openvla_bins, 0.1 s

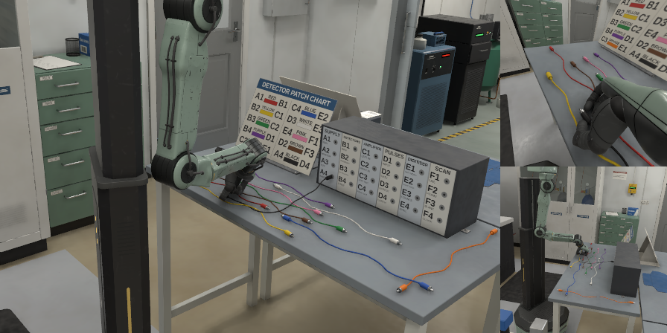R -91 104 1962, -46 83 32, 18 -26 95, 13, tips 22 34 128, 23 78 129, 8 52 89, -13 49 79. Base. Camera 831, 4 -93 -37

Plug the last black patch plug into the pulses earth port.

129 128 128 128 128 128 29 128 128 128 128 128 128 128 128 128 128 128 128 128 128 128
